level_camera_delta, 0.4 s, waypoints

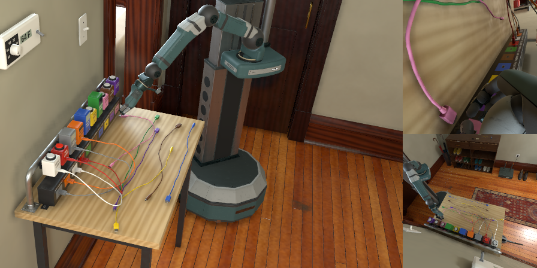R -236 1185 1928, -57 79 22, -21 12 -97, 0, tips 18 36 106, 19 58 108, 7 43 75. Base. Camera 1216, 6 55 83, 99 -11 0

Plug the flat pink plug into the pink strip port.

R496500501500501500500t500500500i500500500m500500499
